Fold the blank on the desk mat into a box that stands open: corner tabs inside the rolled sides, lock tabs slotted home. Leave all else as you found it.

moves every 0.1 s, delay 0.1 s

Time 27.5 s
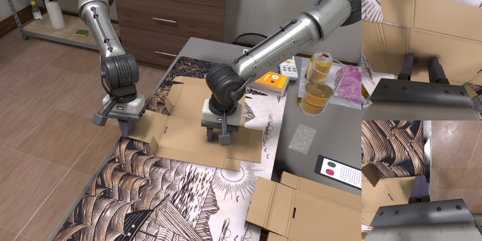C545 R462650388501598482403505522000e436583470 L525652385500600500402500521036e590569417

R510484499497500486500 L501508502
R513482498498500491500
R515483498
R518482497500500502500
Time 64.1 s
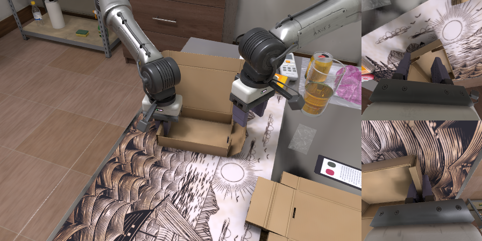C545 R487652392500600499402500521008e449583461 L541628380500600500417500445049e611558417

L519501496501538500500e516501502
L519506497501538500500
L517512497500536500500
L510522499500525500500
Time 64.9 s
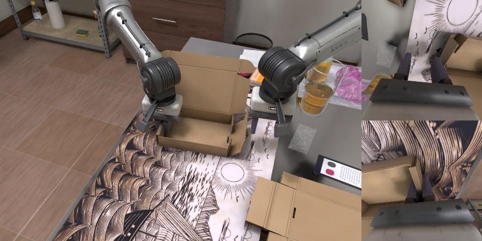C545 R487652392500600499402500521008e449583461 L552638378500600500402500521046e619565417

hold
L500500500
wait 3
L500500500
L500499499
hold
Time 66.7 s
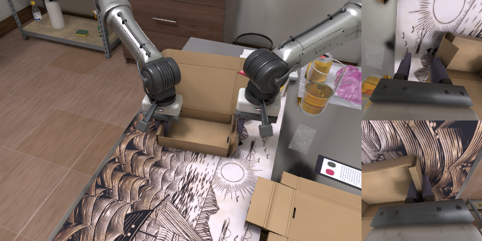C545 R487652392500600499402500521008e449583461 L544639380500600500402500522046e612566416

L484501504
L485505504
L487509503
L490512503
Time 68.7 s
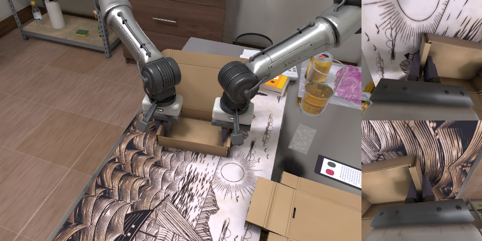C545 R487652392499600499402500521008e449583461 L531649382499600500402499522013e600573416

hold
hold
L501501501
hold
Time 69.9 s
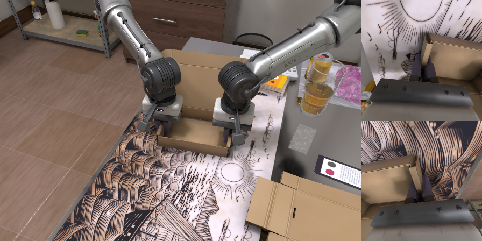C545 R487652392499600499402500521008e449583461 L532649382500600500402501521008e600573416

L501516504
L501518504
L501519504501501500504
L501518504
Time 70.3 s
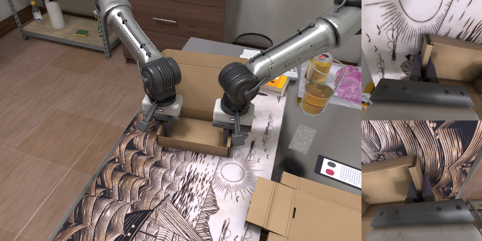C545 R487652392499600499402500521008e449583461 L532650382500600499402500521009e600573416

L501514504
L501508503
L501502502
L501501502
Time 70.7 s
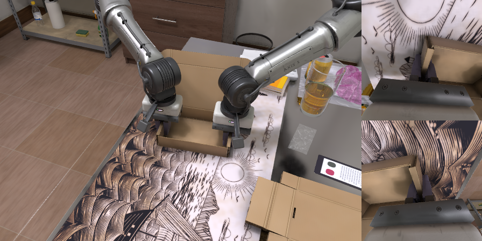C545 R487652392499600499402500521008e449583461 L532652382499600499402500521008e600575416

hold
hold
R501501501501500500520 L500501502501501499520
hold
hold
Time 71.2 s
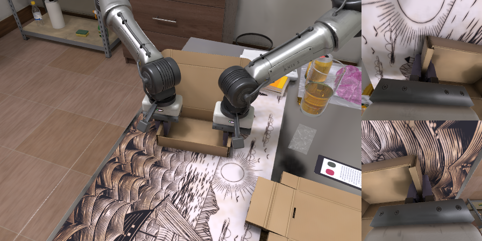C545 R487652392500600500402500521008e449583461 L532652382500600499402500521008e600575416

hold
L500501501500500500500
R500500500
hold
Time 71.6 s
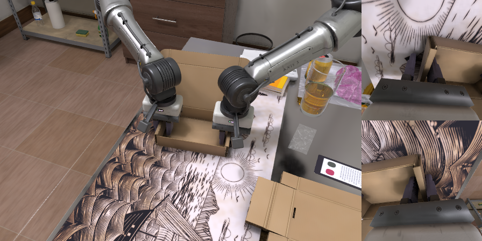C545 R487652393500600500402500521026e449583461 L532652383500600500402500522028e599575416

R500500500
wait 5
R499500500
hold
hold
hold
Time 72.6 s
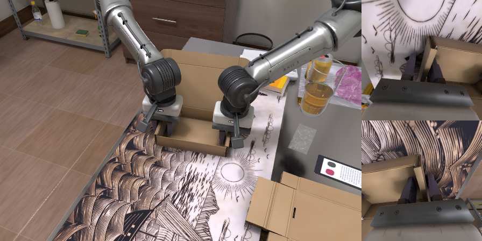C545 R487652392500600500402500521028e450583461 L532652383500600500402500521028e599575416

R500493500 L500494500500500500503e501493500
R500485500500500500505 L500485500500500500506e501487499
R499474499 L500474499
R498468499500500500512 L501467499500500500511
R494462500 L506462498
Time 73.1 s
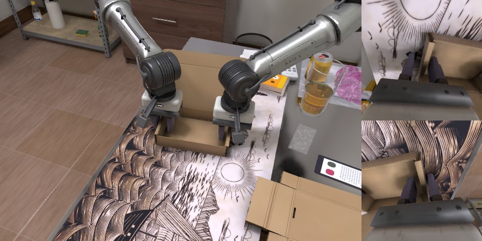C545 R487646392500600500402500521028e448580461 L532647383500600500402500521034e600571416

R488462501500500500521 L511461496500500500509
R480463502e485478507 L518464493e519479501
R476467503501500500512e484479509 L522466491500500500508e521479502
R475470502e485482509 L524470491e522482503
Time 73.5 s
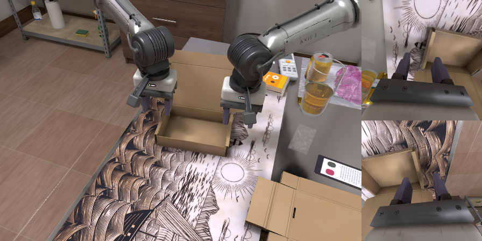C545 R482631393500600500402500521049e443571463 L536631381500600499402500521049e607562416

R477474502500500500503 L521473492501500500503e518486503
R482479502 L517480494
R487485501 L512485496
R493493501 L507493498
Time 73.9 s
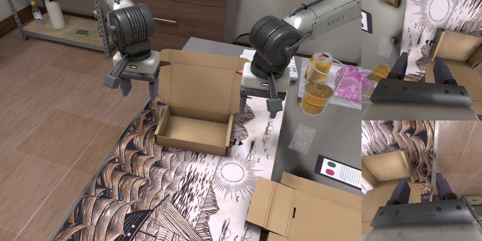C545 R473619393500600500402500521060e438565467 L545619378500600500402500521060e614556417

hold
hold
L499500500
hold
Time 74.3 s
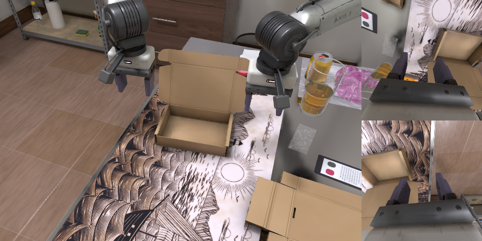C545 R471617394500600500402500521060e437564467 L547618377500600500402500521060e616555418

hold
hold
hold
L499500500
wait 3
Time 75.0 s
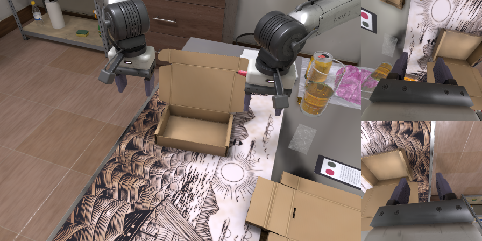C545 R471617394500600500402500521060e437564467 L546617377500600500402500521060e616555417

hold
hold
hold
hold
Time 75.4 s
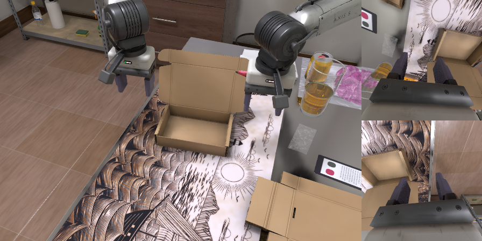C545 R471617394500600500402500521060e437564467 L546617377500600500402500521060e616555417

hold
hold
hold
hold
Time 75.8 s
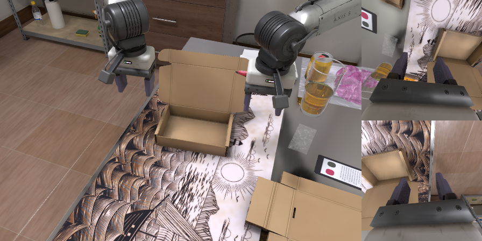C545 R471617394500600500402500521060e437564467 L546617377500600500402500521060e616555417

done
